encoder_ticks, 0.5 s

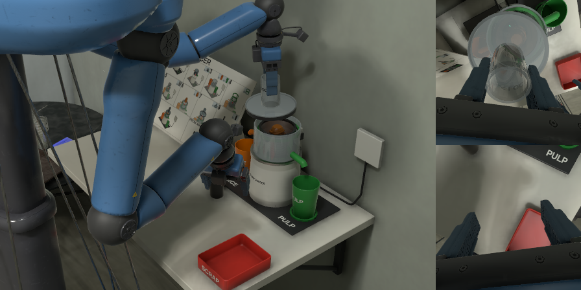R joints 0 -26 131 10 -83 158, 360 -178 184, 39 17 -91, 39 -92 0, 88. L joints -33 52 61 0 -110 165, 611 -123 353, 5 -3 -100, -74 -67 -2, 51. Torso joints 765. Base. Camera -670 -1006 1108, 66 55 -52, 64 -77 0
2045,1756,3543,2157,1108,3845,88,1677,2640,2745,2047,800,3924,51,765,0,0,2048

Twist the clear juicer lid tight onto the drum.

2045,1756,3544,2157,1108,3846,88,1659,2713,2526,2051,910,3942,45,765,0,0,2048
